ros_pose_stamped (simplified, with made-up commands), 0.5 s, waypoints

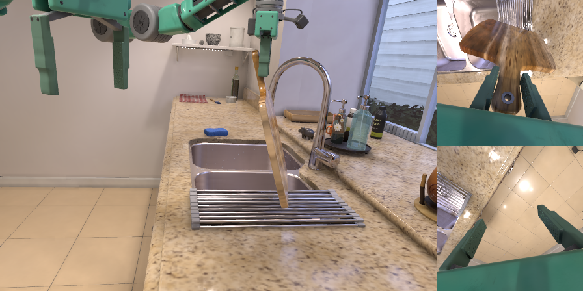R 436 -195 557, 0 0 -100, 0 -100 0, 104. L 524 232 562, 2 1 -100, 33 -95 0, 41. Base. Camera 810 -470 610, -47 83 -30, 86 51 6
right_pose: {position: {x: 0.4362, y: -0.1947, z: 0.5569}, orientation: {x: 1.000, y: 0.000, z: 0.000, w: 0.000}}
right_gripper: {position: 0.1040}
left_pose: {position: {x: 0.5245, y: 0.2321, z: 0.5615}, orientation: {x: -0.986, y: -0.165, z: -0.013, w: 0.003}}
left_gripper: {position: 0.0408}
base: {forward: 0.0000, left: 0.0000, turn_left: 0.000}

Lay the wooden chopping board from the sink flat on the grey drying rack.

right_pose: {position: {x: 0.4359, y: -0.1934, z: 0.5566}, orientation: {x: 1.000, y: 0.000, z: 0.000, w: 0.000}}
left_pose: {position: {x: 0.5246, y: 0.2336, z: 0.5645}, orientation: {x: -0.986, y: -0.166, z: -0.018, w: 0.005}}
left_gripper: {position: 0.0010}
base: {forward: 0.0054, left: -0.0085, turn_left: -0.006}
